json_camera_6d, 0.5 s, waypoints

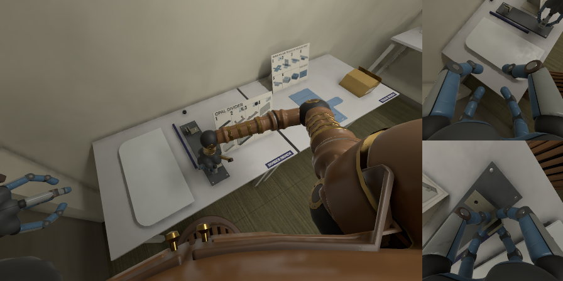R -8 148 908, 0 54 84, -88 40 -26, 18, tips 0 -19 176, 27 0 178, 0 18 176, -27 0 179. L -522 183 526, 22 -4 97, 90 -37 -22, 65, tips 0 42 178, 42 0 179, 0 -42 179, -42 0 179. Base. Head -14 57. Camera 923, 0 -54 -84
{"right": {"position": [-0.008, 0.148, 0.908], "rotation": [0.474, 0.741, -0.475, -0.880, 0.399, -0.256], "gripper": 0.018, "thumb": [0.000, -0.019, 0.176], "index": [0.027, 0.000, 0.178], "middle": [0.000, 0.018, 0.176], "ring": [-0.027, 0.000, 0.179]}, "left": {"position": [-0.522, 0.183, 0.526], "rotation": [-0.366, -0.930, 0.042, 0.904, -0.366, -0.220], "gripper": 0.065, "thumb": [0.000, 0.042, 0.178], "index": [0.042, 0.000, 0.179], "middle": [0.000, -0.042, 0.179], "ring": [-0.042, 0.000, 0.179]}, "base": [0.000, 0.000, 0.000], "head": [-0.244, 0.994]}

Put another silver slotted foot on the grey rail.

{"right": {"position": [-0.008, 0.149, 0.911], "rotation": [0.475, 0.741, -0.475, -0.880, 0.400, -0.256], "gripper": 0.004, "thumb": [0.000, 0.000, 0.163], "index": [-0.013, -0.001, 0.150], "middle": [0.000, -0.006, 0.161], "ring": [0.013, -0.001, 0.151]}, "left": {"position": [-0.522, 0.182, 0.526], "rotation": [-0.366, -0.930, 0.041, 0.904, -0.365, -0.220], "gripper": 0.065, "thumb": [0.000, 0.043, 0.178], "index": [0.042, 0.000, 0.179], "middle": [0.000, -0.042, 0.179], "ring": [-0.042, 0.000, 0.179]}, "base": [0.000, 0.000, 0.000], "head": [-0.242, 0.994]}
